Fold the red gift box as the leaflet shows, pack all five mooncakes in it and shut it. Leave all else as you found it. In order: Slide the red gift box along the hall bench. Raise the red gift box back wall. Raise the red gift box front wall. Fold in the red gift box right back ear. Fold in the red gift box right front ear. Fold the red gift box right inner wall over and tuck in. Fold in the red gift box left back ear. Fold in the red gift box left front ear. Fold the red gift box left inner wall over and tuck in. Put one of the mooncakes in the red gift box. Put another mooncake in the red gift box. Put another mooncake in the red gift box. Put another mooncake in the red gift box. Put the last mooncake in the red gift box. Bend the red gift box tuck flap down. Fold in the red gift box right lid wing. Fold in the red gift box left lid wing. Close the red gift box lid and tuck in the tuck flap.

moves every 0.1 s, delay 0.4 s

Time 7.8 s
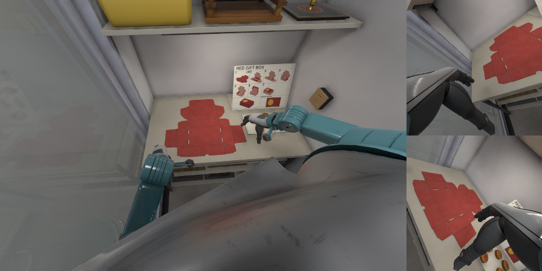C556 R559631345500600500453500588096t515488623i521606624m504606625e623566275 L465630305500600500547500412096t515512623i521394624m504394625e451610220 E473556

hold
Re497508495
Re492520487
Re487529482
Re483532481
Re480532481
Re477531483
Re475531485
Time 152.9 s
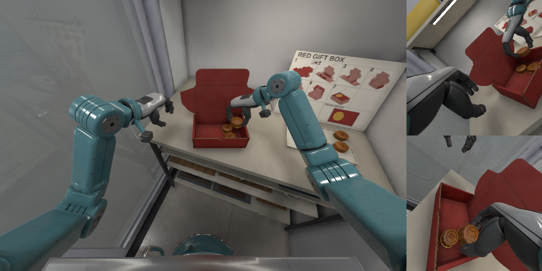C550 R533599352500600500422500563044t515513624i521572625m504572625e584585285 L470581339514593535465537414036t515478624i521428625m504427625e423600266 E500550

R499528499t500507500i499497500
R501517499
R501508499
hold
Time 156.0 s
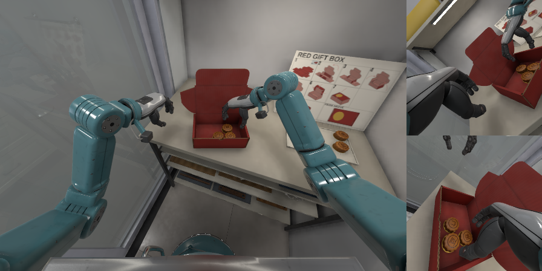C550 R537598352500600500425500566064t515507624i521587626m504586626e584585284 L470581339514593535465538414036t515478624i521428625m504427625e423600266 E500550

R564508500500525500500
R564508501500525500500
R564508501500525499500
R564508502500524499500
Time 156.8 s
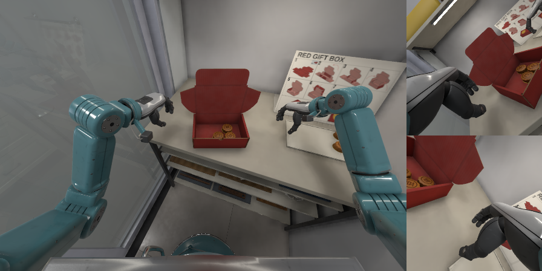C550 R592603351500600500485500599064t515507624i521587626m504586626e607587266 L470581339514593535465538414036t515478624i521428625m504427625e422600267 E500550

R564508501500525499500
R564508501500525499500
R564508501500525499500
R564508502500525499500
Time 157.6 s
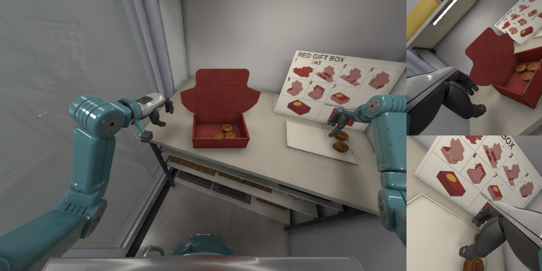C550 R647610352499600500556501583064t515507624i521587626m504586626e614581264 L470581339514593535465538414036t515478624i521428625m504427625e423600267 E500550

hold
R499500500
R500506500t500505500i500497500m500495500
R501517500
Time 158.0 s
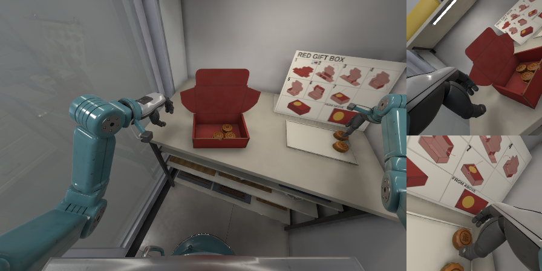C550 R664612353499600500572501569064t515507624i521587626m504586626e615574271 L470581339514593535465537414036t515478624i521428625m504427625e423600266 E500550

R501521500t500505500i500497500m500495500
R501516500t500504500i500496500m500494500
R501507500t500499500m500494500
R500503500i500496500m500494500
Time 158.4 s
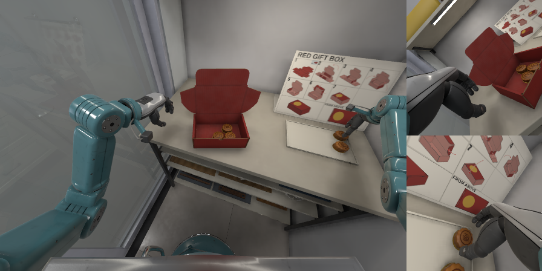C550 R664613353500600500572500569060t515509624i521585626m504584626e615574271 L470581339514593535465537414036t515478624i521428625m504427625e423600267 E500550

Ri500495500m500494500
Ri500499500m500494500
R500500500i500500499m500494500
R500500500t500501500i500499499m500498499
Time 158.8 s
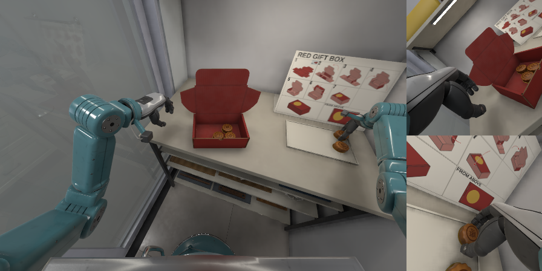C550 R664619353500600500572500569052t515512624i521581626m504577626e613575271 L470581339514593535465537414036t515478624i521428625m504427625e423600267 E500550

Rt500506500i500496500
Rt501509500i500494500m500499499
Rm500498499
Ri500496500m500495499
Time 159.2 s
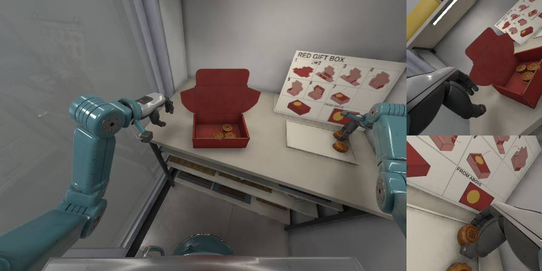C550 R664619353500600500572500569050t515510624i521579625m504571626e613575271 L470581339514593535465537414036t515478624i521428625m504427625e423600267 E500550

Rt500507500m500493499
R500495500t499507499
R500486500
R493475500500498500500
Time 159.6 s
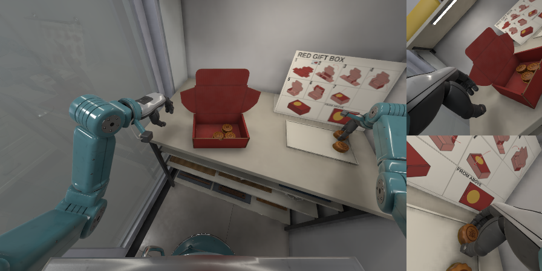C550 R664619353500600500572500569045t516513625i521575625m504572626e613575271 L470581339514593535465537414036t515478624i521428625m504427625e423600267 E500550

R481469500500493500500
R464473500500486500500
R448484499500480500500
R439492499500477501500
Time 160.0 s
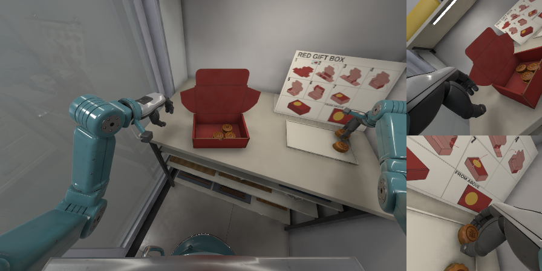C550 R664615353500600500572500569044t515514624i521574625m504571626e614575271 L470581339514593535465537414036t515478624i521428625m504427625e422600266 E500550

R436495499499476501500
R435496500499475501500
R435496500500475501500
R436495499500475501500
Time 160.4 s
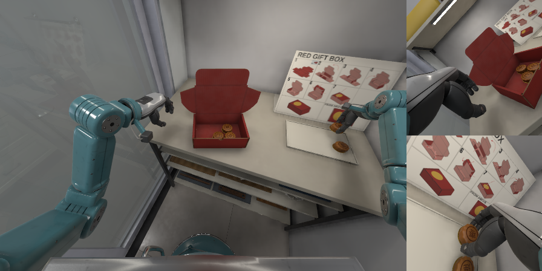C550 R647606352501600500555499584044t515514624i521574625m504571626e615578266 L470581339514593535465537414036t515478624i521428625m504427625e423600267 E500550

R436495499499475501500
R436495500500475501500
R435495500500475501500
R436495499500476500500
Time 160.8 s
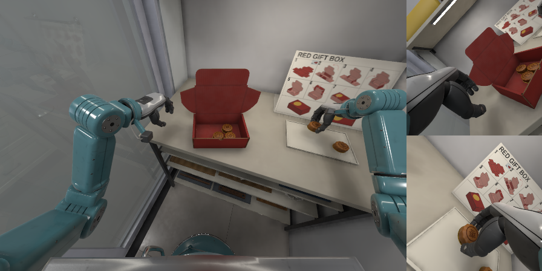C550 R620603352500600500522500598044t515514624i521574625m504571626e612584263 L470581339514593535465537414036t515478624i521428625m504427625e423600267 E500550

R436495500500476500500
R437494500500475501500
R437494499499475501500
R437495500499476501500
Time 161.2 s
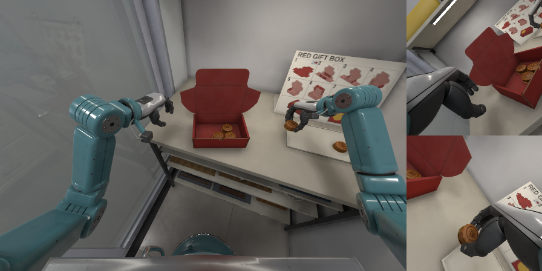C550 R593601352501600500486500599044t515514624i521574625m504571626e608587265 L470581339514593535465537414036t515478624i521428625m504427625e423600267 E500550

R437497501500476501500
R437498501500476501500
R438499502500476500500
R437500502500482500500
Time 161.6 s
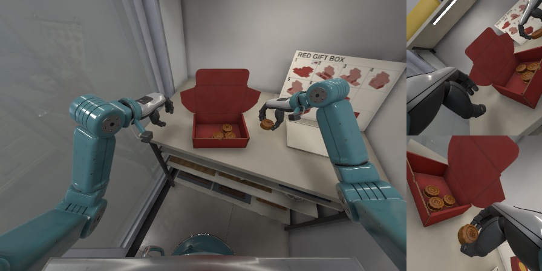C550 R565599351501600500452501588044t515514624i521574625m504571626e601587272 L470581339514593535465537414036t515478624i521428625m504427625e422600267 E500550

R437501501500493501500
R438503499500502501500
R440506499501506500500e473496510
R450517499501509500500e488493508
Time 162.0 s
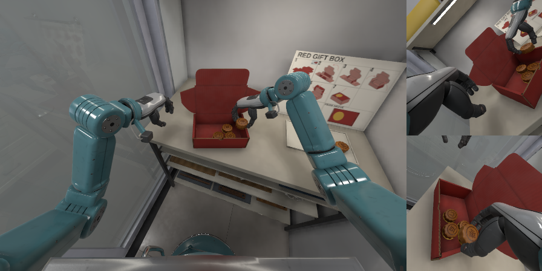C550 R539598352501600500425501566044t515514624i521574625m504571626e589585282 L470581339514593535465537414036t515478624i521428625m504427625e423600267 E500550

R466534498500512501500t498507499i500498499e496502500
R481543498500511501500e495512491
R490541498500506501500e495515488
R495529499
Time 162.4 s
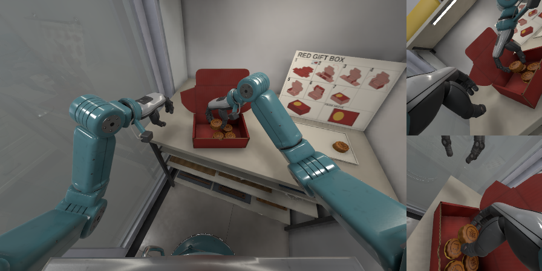C550 R513600352501600500426501567043t515514624i521574625m504571626e575584288 L470581339514593535465537414036t515478624i521428625m504427625e423600267 E500550

R499518500
R500508500
hold
hold
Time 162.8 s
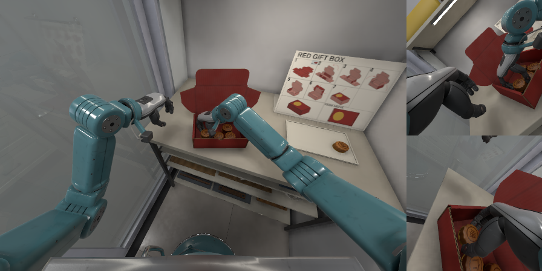C550 R504618351500600499435501576043t514514624i521573625m504571626e572587286 L470581339514593535465537414036t515478624i521428625m504427625e423600267 E500550

hold
Rt500503500i500499500m500498499
Rt499500500i500500501m500499500
Rt500499500i500501500m500501500
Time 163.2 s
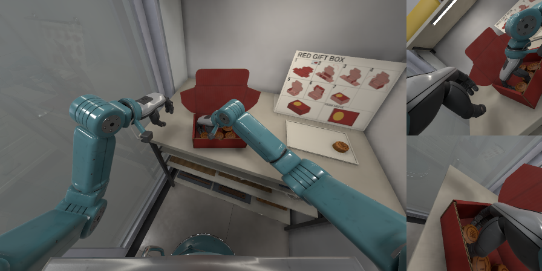C550 R504620351500600500435500576043t514514624i521573625m504571626e572588285 L470581339514593535465537414036t515478624i521428625m504427625e423600267 E500550

Rt500498500i500502500m500502500
Rt500498500i500503500m500503500
Rt500497500i500503500m500503500
Rt501493500i500509500m500512500
Rt501494500i500509500m500513499
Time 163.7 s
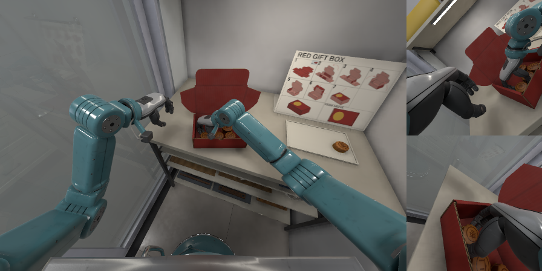C550 R504620351500600500435500576046t513512624i521574625m504572626e572588285 L470581339514593535465537414036t515478624i521428625m504427625e423600266 E500550

Rt501498500
Rt501501500m501504499
Ri500502500
hold
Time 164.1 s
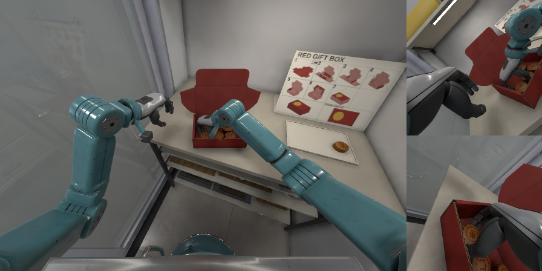C550 R504620351500600500435500576054t514509624i521578625m503577626e572588285 L470581339514593535465537414036t515478624i521428625m504427625e423600266 E500550

R502486501500499500500
R506460502500497500500
R516448502500493500500
R528455501500490500500
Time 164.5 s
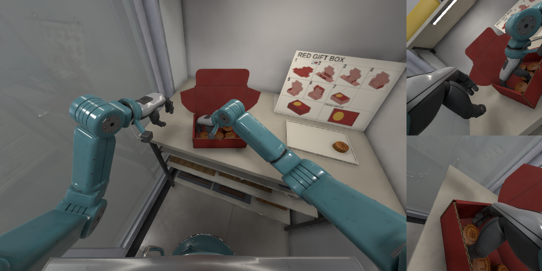C550 R504620351500600500435500576064t515507624i521586625m504587625e572588285 L470581339514593535465537414036t515478624i521428625m504427625e423600266 E500550

R543471501500490500500
R556486501500491500500
R563495499500497500500
R565498496499505500500
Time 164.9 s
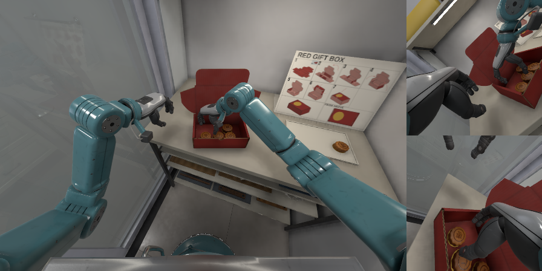C550 R509604351500600500430500571064t515507624i521586625m504587625e574583289 L470581339514593535465538414036t515478624i521428625m504427625e423600267 E500550

R564499492499514500500
R564501489499522499500
R564503488500526499500
R564506490500527500500
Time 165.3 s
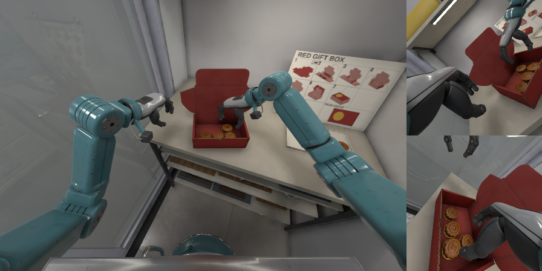C550 R533598351500600501424499565064t515507624i521586625m504587625e590580286 L470581339514593535465537414036t515478624i521428625m504427625e422600266 E500550

R564508492500527500500
R564509493499527500500
R564509493499527499500
R564509493500527499500
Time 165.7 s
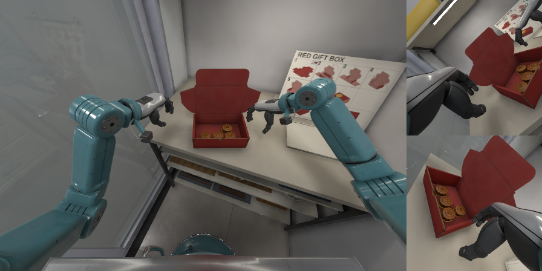C550 R560599347500600500449500586064t515507624i521586625m504587625e607580274 L470581339514593535465538414036t515478624i521428625m504427625e423600266 E500550

R564509493500527499500
R565509493500527500500
R565509493500527500500
R565510493500527499500
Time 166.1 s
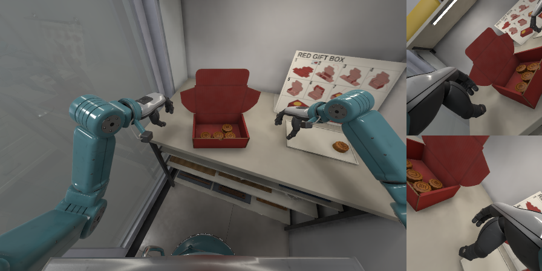C550 R588603344500600500486500599064t515507624i521586625m504587625e619579259 L470581339514593535465538414036t515478624i521428625m504427625e423600266 E500550

R564510493500527499500
R564509493500527499500
R564509493500527500500
R565509493500527500500
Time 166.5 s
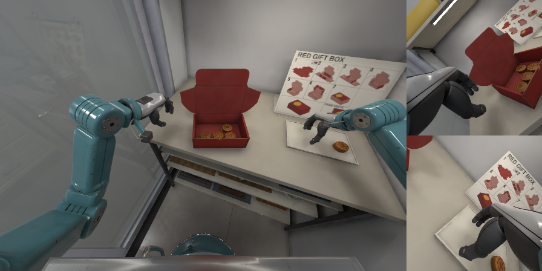C550 R619607341499600500531500595064t515507624i521586625m504587625e626576248 L470581339514593535465538414036t515478624i521428625m504427625e422600266 E500550

R550507494499521499500
R524504497499510499500
hold
hold
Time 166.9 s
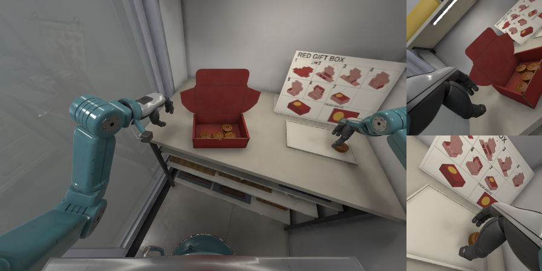C550 R643610338499600500562500579064t515507624i521586625m504587625e626575246 L470581339514593535465538414036t515478624i521428625m504427625e423600266 E500550

hold
hold
hold
hold
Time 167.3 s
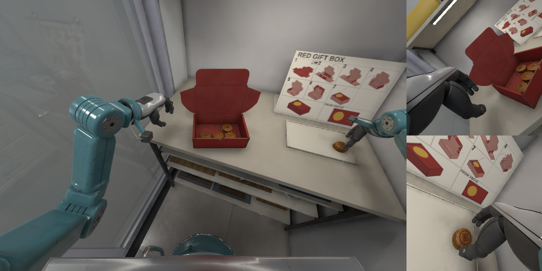C550 R653612337500600500572500569064t515507624i521586625m504587625e626574248 L470581339514593535465537414036t515478624i521428625m504427625e423600266 E500550

R499501501
hold
R500500500
hold
R500501500t500503500i500497500m500497500
R497511500t500506500i500495500m500495500
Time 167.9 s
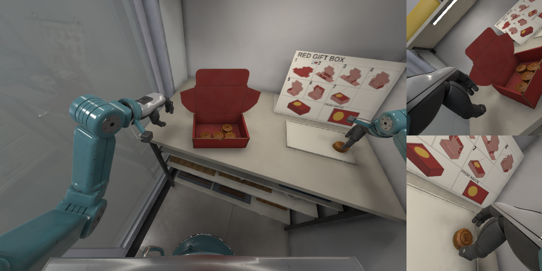C550 R653612337500600500572500569064t515507624i521586625m504587625e626574248 L470581339514593535465537414036t515478624i521428625m504427625e423600267 E500550

R495519500i500495500
R496518500t500505500i500495500m500495500
R499512500t500504500i500495500m500495500
R500506500t500504500i500495500m500495500
R500502500t500504500i500495500m500495500
Rt500504500i500495500m500495500
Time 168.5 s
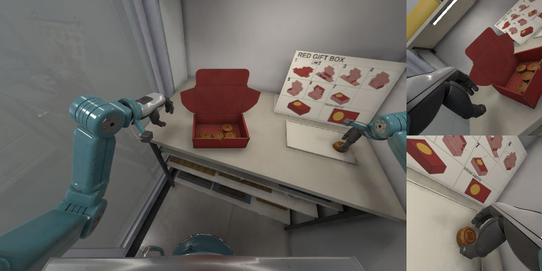C550 R652616337500600500572500569056t515511624i521582625m504583625e625576248 L470581339514593535465537414036t515478624i521428625m504427625e423600266 E500550

Rt500499500i500495500m500501500
Rt500502500i500499500m500499500
Rt500507499i500498499m500499499
Rt500508499m500498499
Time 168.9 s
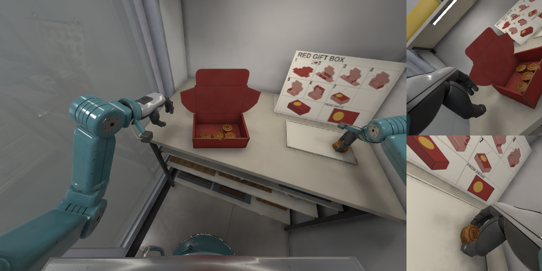C550 R652619337500600500572500569047t515515624i521577625m504578625e624577248 L470581339514593535465537414036t515478624i521428625m504427625e423600267 E500550

Rt500508499i500496499m500497499
Ri500496500
hold
hold
hold
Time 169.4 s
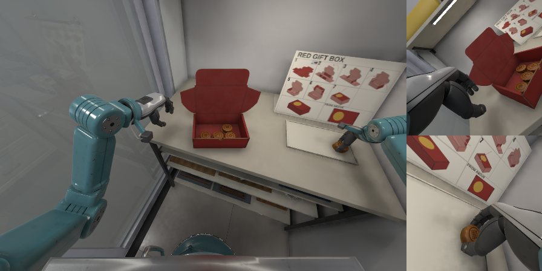C550 R651619337500600500572500569045t515516624i521575625m504577625e624577248 L470581339514593535465537414036t515478624i521428625m504427625e423600266 E500550

hold
R501499499
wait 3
R500490500
R498480501
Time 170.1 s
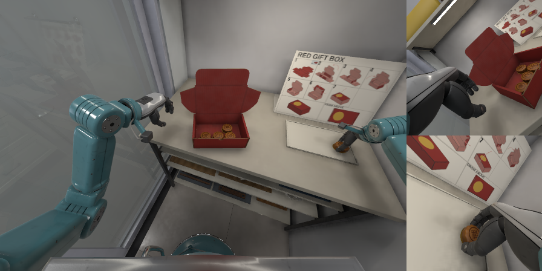C550 R652619337500600500572500569044t515517624i521574625m504576625e624577247 L470581339514593535465537414036t515478624i521428625m504427625e423600266 E500550

R487471502501496500500
R473469503500490500500
R457476504500482500500
R444487506500476500500
R439494507500474500500
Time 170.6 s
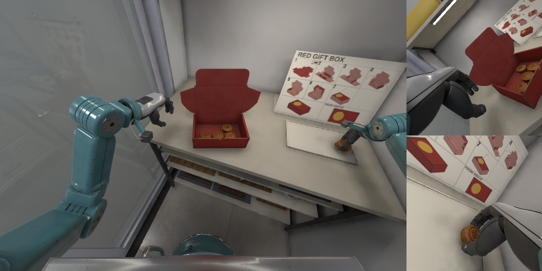C550 R652615337500600500572500569044t515517624i521574625m504576625e625576248 L470581339514593535465537414036t515478624i521428625m504427625e422600266 E500550

R437495507500473501500
R437494507500473501500
R437494507500474501500
R437494507499474501500
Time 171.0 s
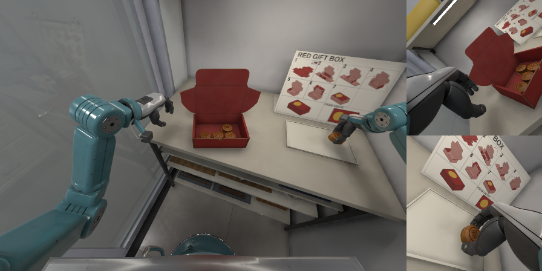C550 R635605339501600500554499584044t515517624i521574625m504576625e626574247 L470581339514593535465537414036t515478624i521428625m504427625e423600267 E500550

R437494508500473501500
R438494508500473501500
R438494507500474500500t501506500
R438494507500474500500
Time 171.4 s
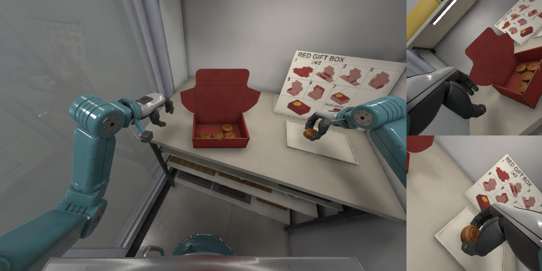C550 R608603341500600500518500598044t515517624i521574625m504576625e624577251 L470581339514593535465537414036t515478624i521428625m504427625e423600267 E500550

R438494507500474501500
R438495508500474501500
R439496509500473501500
R439497511500473501500
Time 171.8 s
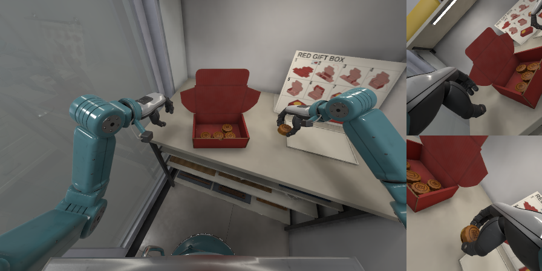C550 R581600344500600500478500598044t515517624i521574625m504576625e617579261 L470581339514593535465537414036t515478624i521428625m504427625e422600267 E500550

R439499513500474500500
R439500513501478500500
R439502513502481500500
R442505513502483499500
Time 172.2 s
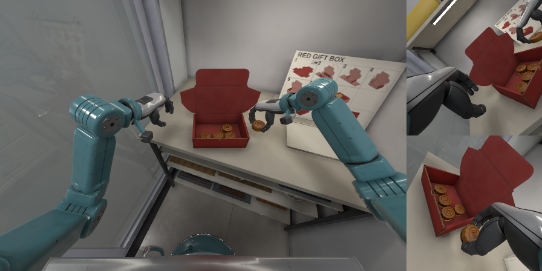C550 R555598348500600500442500582044t516517625i521574625m504576625e606580275 L470581339514593535465537414036t515478624i521428625m504427625e423600267 E500550

R448511514503484499500
R464526519504481499500
R480540522504480499500
R492542517503487499500
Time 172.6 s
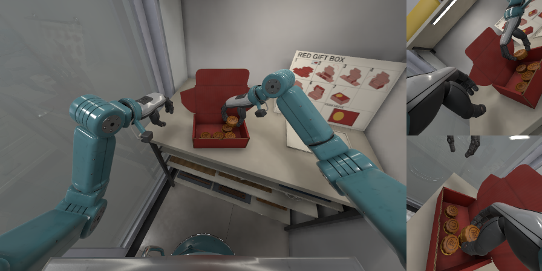C550 R529598353501600501418500558044t516517625i521574625m504576625e588578288 L470581339514593535465537414036t515478624i521428625m504427625e423600266 E500550

R497535508502495500500
R500523502
R500513500
hold
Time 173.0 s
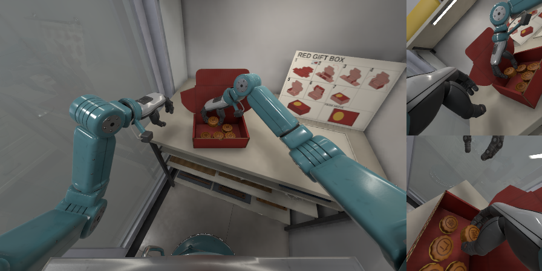C550 R512609361502600505406500533044t516517625i521575625m504576625e572575295 L470581339514593535465537414036t515478624i521428625m504427625e423600267 E500550

hold
hold
hold
Rt500503500i500498500m500499500
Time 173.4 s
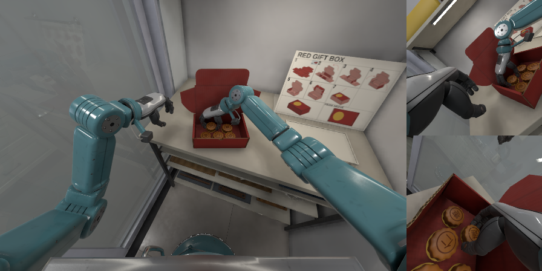C550 R511619363502600507404500529044t516517625i521575625m504576625e569576294 L470581339514593535465537414036t515478624i521428625m504427625e422600266 E500550

Rt500501500i500499500m500499500
Rt500499500i500501500m500501500
Rt500498500i500502500m500502500
Rt500498500i500503500m500503500
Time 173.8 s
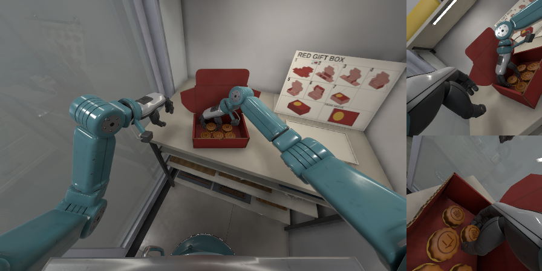C550 R511620363502600507404500529044t516517625i521575625m504576625e569577294 L470581339514593535465537414036t515478624i521428625m504427625e423600266 E500550

Rt500497500i500503500m500503500
Rt500493500i500509500m500507500
Rt500494500
hold
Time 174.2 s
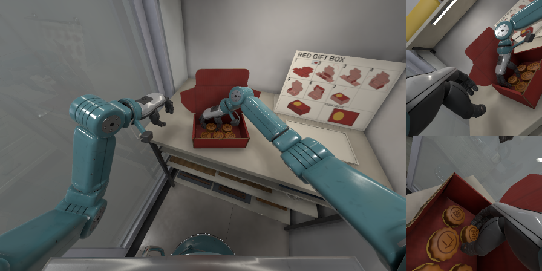C550 R511620363502600507404500529047t515515625i521576626m504578625e569577294 L470581339514593535465537414036t515478624i521428625m504427625e423600266 E500550

hold
R501489498500501500500
R503470495499502500500
R504456490498507501500
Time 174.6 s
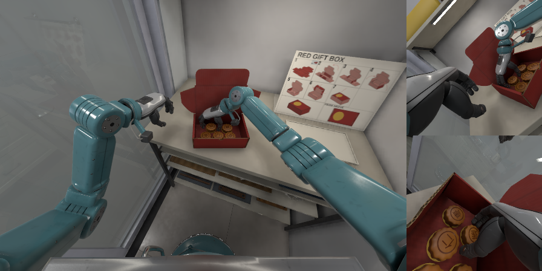C550 R511619363502600507404500529061t515509625i521585626m504585625e569577294 L470581339514593535465537414036t515478624i521428625m504427625e423600266 E500550

R504452484497514501500
R503461472498520502500
R501476459501525504500
R503486453503527505500
